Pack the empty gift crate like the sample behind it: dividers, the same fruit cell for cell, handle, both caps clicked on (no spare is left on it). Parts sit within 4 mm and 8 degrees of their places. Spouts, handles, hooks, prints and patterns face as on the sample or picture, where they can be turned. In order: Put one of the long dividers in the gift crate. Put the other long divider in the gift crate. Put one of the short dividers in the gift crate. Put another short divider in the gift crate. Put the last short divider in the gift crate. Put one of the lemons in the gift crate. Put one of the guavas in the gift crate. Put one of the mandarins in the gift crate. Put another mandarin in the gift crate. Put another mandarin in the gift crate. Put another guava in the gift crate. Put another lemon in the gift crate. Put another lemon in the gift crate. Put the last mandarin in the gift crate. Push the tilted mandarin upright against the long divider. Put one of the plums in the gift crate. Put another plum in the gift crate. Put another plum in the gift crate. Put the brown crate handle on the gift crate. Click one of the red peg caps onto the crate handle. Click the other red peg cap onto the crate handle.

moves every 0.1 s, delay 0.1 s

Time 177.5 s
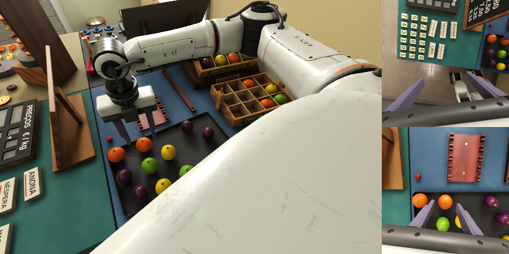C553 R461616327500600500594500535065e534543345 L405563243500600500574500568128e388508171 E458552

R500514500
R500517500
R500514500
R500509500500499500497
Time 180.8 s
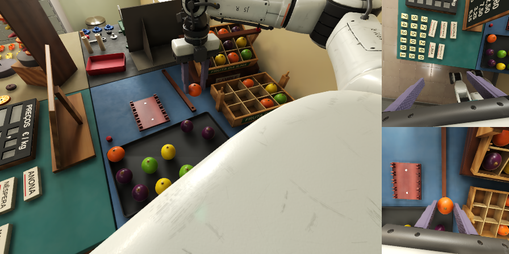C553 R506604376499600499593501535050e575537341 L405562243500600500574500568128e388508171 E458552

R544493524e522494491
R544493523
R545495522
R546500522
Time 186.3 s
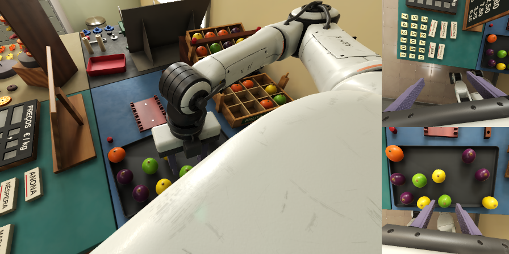C553 R497614302500600500594499535061e558544345 L405563243500600500574500568128e388508171 E458552

hold
hold
hold
R500504500
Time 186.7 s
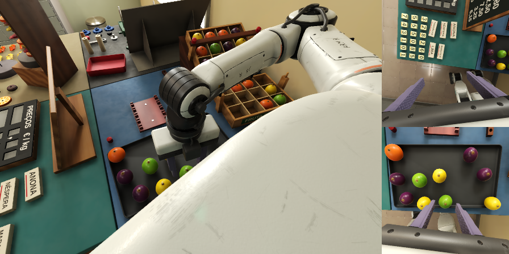C553 R497614302500600500594500535061e558544345 L405563243500600500574500568128e388508171 E458552

R500509500
R500515501
R500519501
R500517500
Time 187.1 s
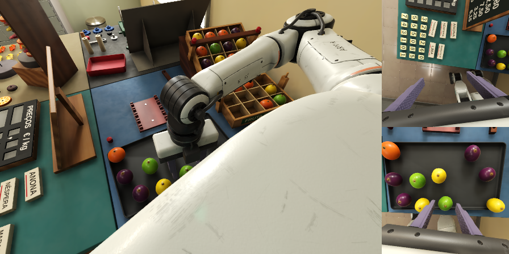C553 R497620302500600500594500535061e558547345 L405563243500600500574500568128e388508171 E458552

R500511500e499501500
R501505500e499498500
R500501500
hold
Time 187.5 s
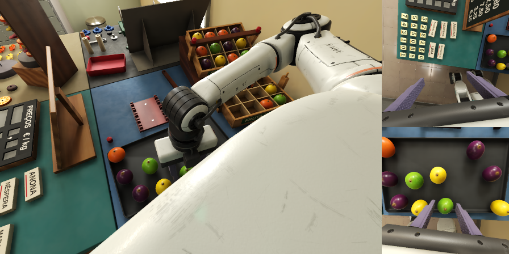C553 R497623302500600500594500535061e558547345 L405563243500600500574500568128e388508171 E458552

hold
R500500500500500500485
hold
hold
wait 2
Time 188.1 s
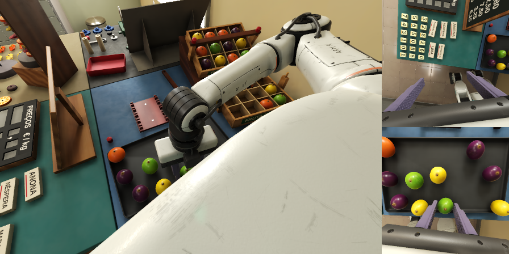C553 R497623302500600500594500535047e558547345 L405563243500600500574500568128e388508171 E458552

hold
R500497500
R500491500
R502483503
R505475507
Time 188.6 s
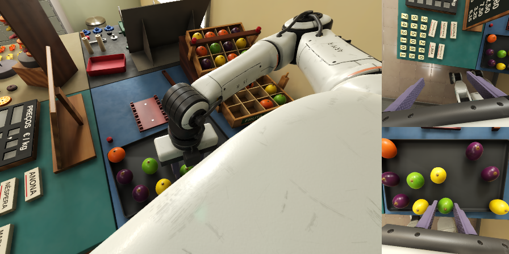C553 R497619303500600500594500535047e559545345 L405563243500600500574500568128e388508171 E458552

R511473516
R520476529
R527483538
R530491542
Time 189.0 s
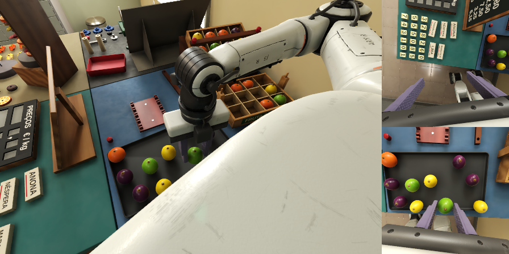C553 R505609314499600500594501535047e576539341 L405563243500600500574500568128e388508171 E458552

R531496543
R531499544
R531499544
R530499543
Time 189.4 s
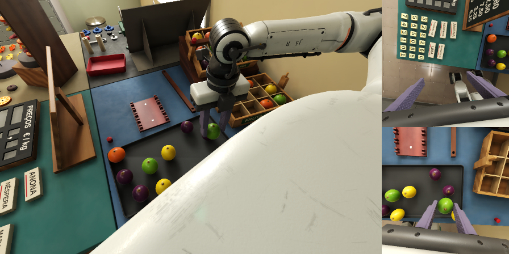C553 R519608334499600499594501535047e594537331 L405563243500600500574500568128e388508171 E458552

R530500543
R531500543
R531499544
R530499544
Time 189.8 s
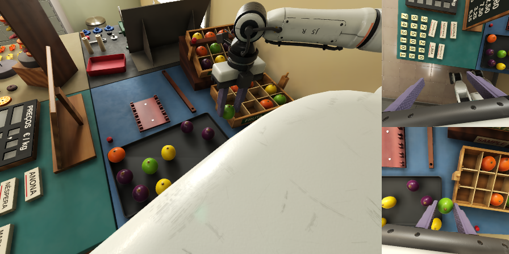C553 R532607354499600499594501535047e602536324 L405563243500600500574500568128e388508171 E458552

R530499543
R530499543
R529501542
R526505538
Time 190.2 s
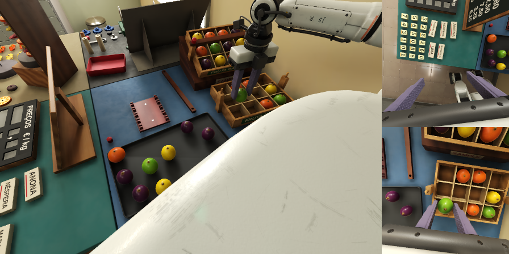C553 R546607373499600499594501535047e602536324 L405563243500600500574500568128e388508171 E458552

R520508529
R511510516
R504509506
hold
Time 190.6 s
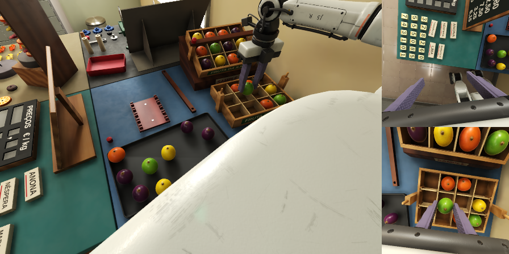C553 R552611381500600500594501535047e601536325 L405563243500600500574500568128e388508171 E458552

hold
hold
hold
R499503500
R499507500500501500500
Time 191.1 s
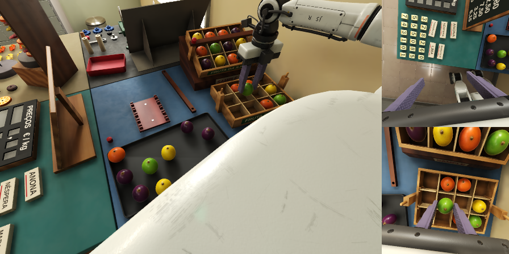C553 R551611382500600500594500535047e601537325 L405563243500600500574500568128e388508171 E458552

R499512499
R499515500
R500513500
R500509500
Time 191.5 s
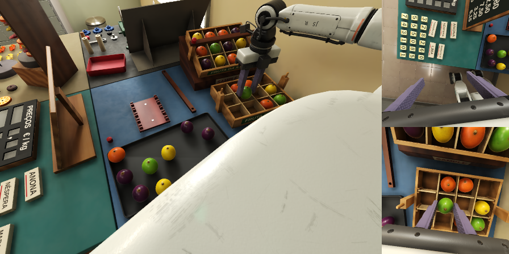C553 R551617381500600500594500534047e600537326 L405563243500600500574500568128e388508171 E458552

R500504500
R500501500
hold
hold
R500500500500500500513
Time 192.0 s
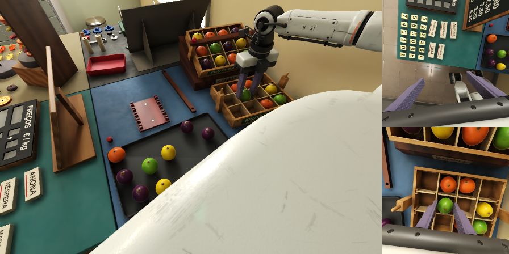C553 R551619381500600500594500534047e600537326 L405563243500600500574500568128e388508171 E458552

hold
hold
hold
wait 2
R500497500
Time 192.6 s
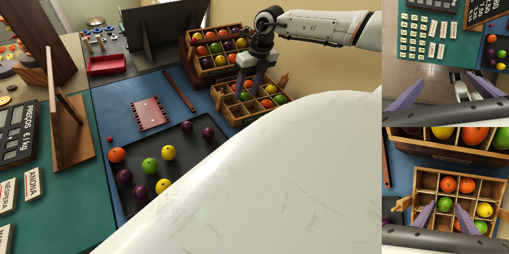C553 R551619381500600500594500534060e600537326 L405563243500600500574500568128e388508171 E458552

R500491500
R498485494
R495480482
R491482469498500499500
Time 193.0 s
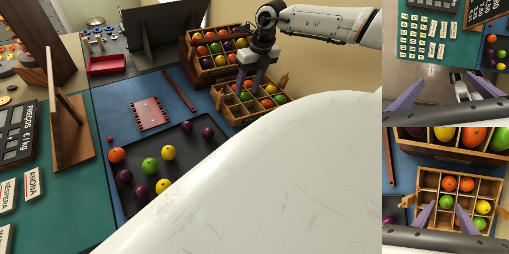C553 R550613378500600500594500534060e602536324 L405563243500600500574500568128e388508171 E458552

R487490458496500498500
R484496452495500498500
R484498450495500499500
R485499449495500499500
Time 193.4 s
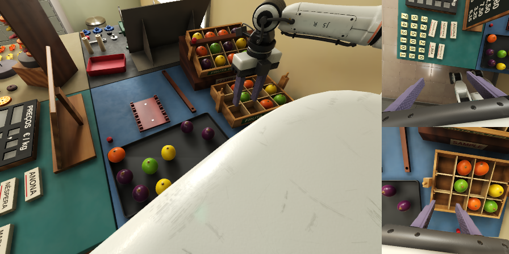C553 R544609357502600495594500535060e605535321 L405563243500600500574500568128e388508171 E458552

R485499449495499499500
R485499450495499499500
R485499450495500498500
R485501452495500498500
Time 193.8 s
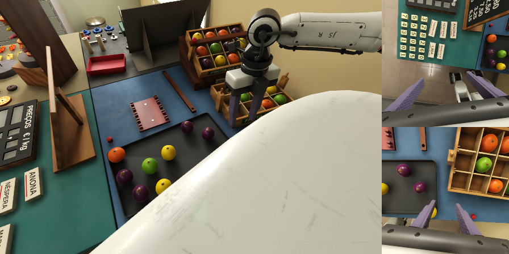C553 R537609335505599489594499535060e606535320 L405563243500600500574500568128e388508171 E458552

R486505457496500499500
R490508469497500500500
R495511484
R498509494
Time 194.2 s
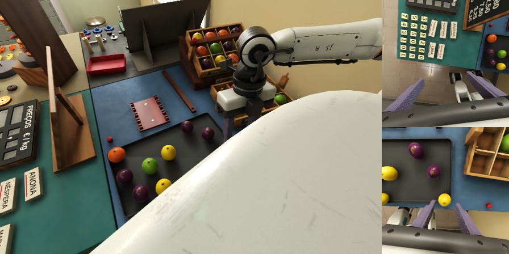C553 R533612321506599485594499535060e603536323 L405563243500600500574500568128e388508171 E458552

R499504499499500500500
hold
hold
hold
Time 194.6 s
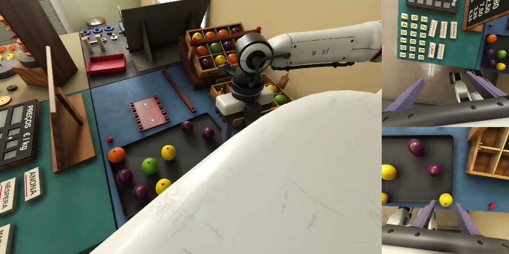C553 R533613321506599484594500535060e603536323 L405563243500600500574500568128e388508171 E458552

R501505501500500500497
R501510501500500500496
R500516500
R499519500500500501500
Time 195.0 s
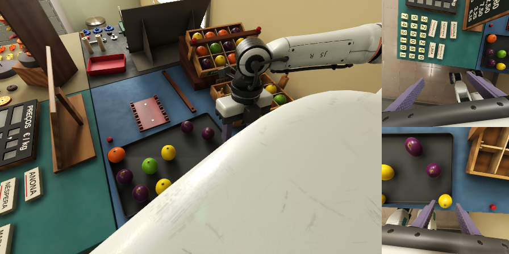C553 R533618321506599484594500535056e602537324 L405563243500600500574500568128e388508171 E458552

R500516501500500501497
R501511501
R500506500500500500497
hold
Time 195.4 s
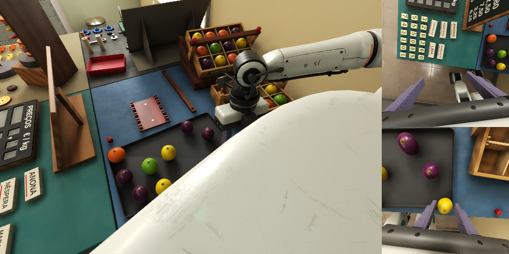C553 R533623321506599484594500535050e602537324 L405563243500600500574500568128e388508171 E458552

R500500500500500500497
hold
R500500500500500500497
hold
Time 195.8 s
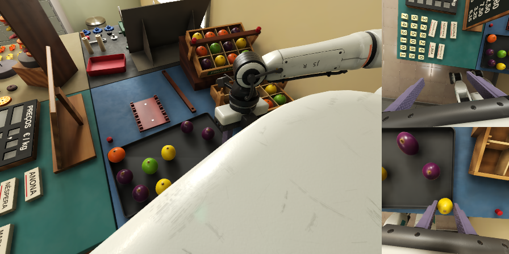C553 R533623321506598484594500535045e602537324 L405563243500600500574500568128e388508171 E458552

R500500500500500500497
hold
hold
hold
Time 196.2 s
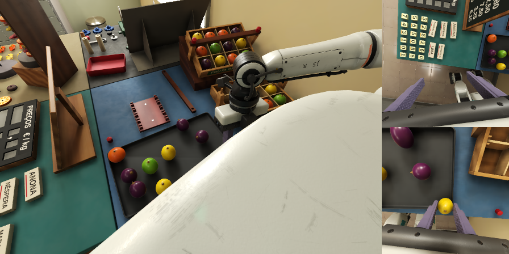C553 R533623321506598484594500535044e602537324 L405563243500600500574500568128e388508171 E458552

hold
hold
hold
hold
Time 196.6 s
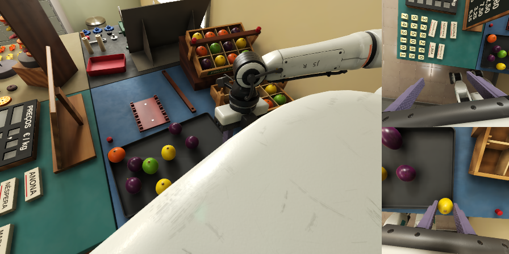C553 R533623321506598484594500535044e602537324 L405563243500600500574500568128e388508171 E458552

hold
hold
hold
R500499500
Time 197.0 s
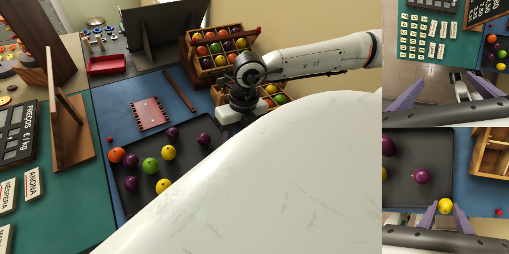C553 R533623321506598484594500535044e602537324 L405563243500600500574500568128e388508171 E458552

R500494500
R501487502
R506483511
R511481522
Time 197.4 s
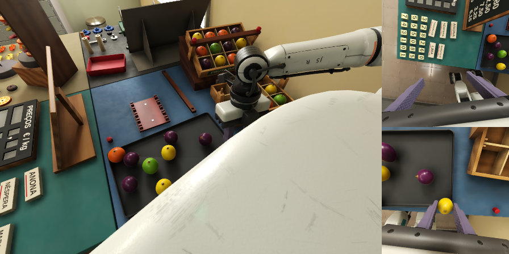C553 R534618323506599484594500535044e603536323 L405563243500600500574500568128e388508171 E458552

R518482534
R523484543
R524485546
R524486547
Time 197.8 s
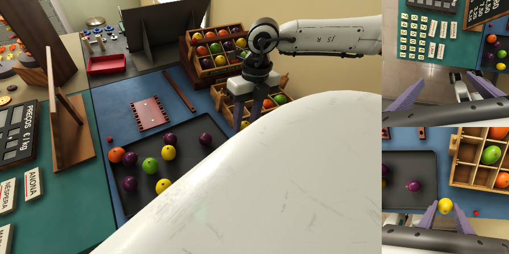C553 R543611341505598483594501535044e607534319 L405563243500600500574500568128e388508171 E458552

R524487547
R524488546
R522496543
R519506537501500499500
